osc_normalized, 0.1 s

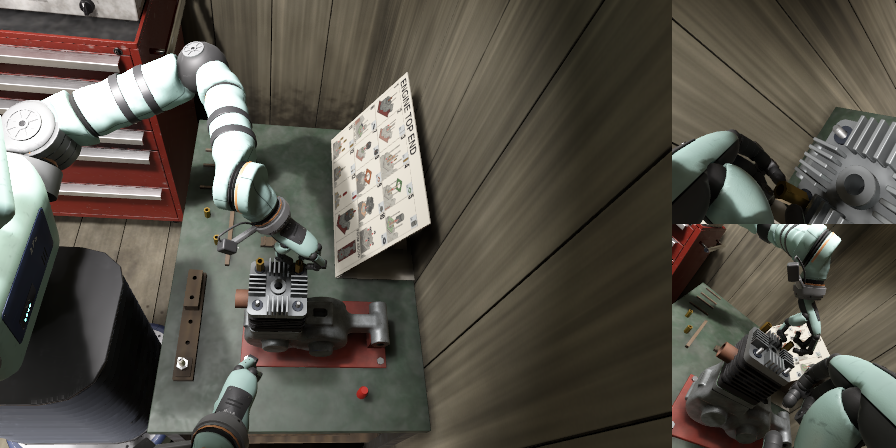R 475 -184 1081, 7 20 -98, 36 91 21, 14, tips 14 20 91, 14 58 92, 6 36 62. L 554 37 1041, 4 -2 -100, -96 27 -5, 12, tips 14 -22 91, 14 -57 92, 5 -36 62. Base. Camera 512 -331 1797, 12 51 -85, 99 -2 13

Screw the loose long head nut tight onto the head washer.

[0.001, -0.003, -0.001, 0.000, 0.000, 0.000, 0.65, 0.000, 0.000, 0.000, 0.000, 0.000, 0.000, 0.000, 0.000, 0.000, -0.003, 0.002, -0.003, -0.004, 0.000, 0.324, 0.70, 0.000, 0.000, 0.000, 0.000, 0.000, 0.000, 0.000, 0.000, 0.000, 0.000, 0.000, 0.000]
